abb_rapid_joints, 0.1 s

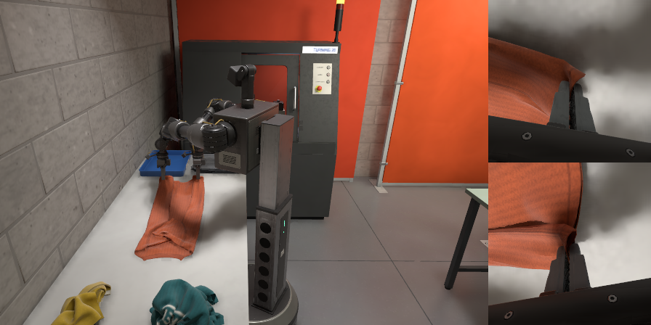R joints 88 14 -114 109 -58 -5 -30, 417 -69 83, -8 15 -99, 52 -84 -17, 3. L joints 85 -19 -132 33 -73 30 -3, 595 37 81, -9 15 -98, 51 -84 -17, 4. Torso joints 797. Base. Camera -676 1376 934, 44 -81 -39, -88 -48 1
T_ROB_R: MoveAbsJ [88.3,14.2,-114.3,109.1,-58.2,-5.0,-29.5], vmax, fine, tool0;
T_ROB_R: g_MoveTo 3.4;
T_ROB_L: MoveAbsJ [85.3,-19.4,-132.4,32.5,-72.8,30.3,-3.2], vmax, fine, tool0;
T_ROB_L: g_MoveTo 3.8;
Set_torso [796.5];
Set_base [0.0,0.0,0.0];

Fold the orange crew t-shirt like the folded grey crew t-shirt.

T_ROB_R: MoveAbsJ [91.6,14.9,-114.2,111.7,-61.5,-4.4,-26.3], vmax, fine, tool0;
T_ROB_R: g_MoveTo 0.0;
T_ROB_L: MoveAbsJ [87.7,-18.6,-128.4,34.1,-71.4,28.6,-3.1], vmax, fine, tool0;
T_ROB_L: g_MoveTo 0.0;
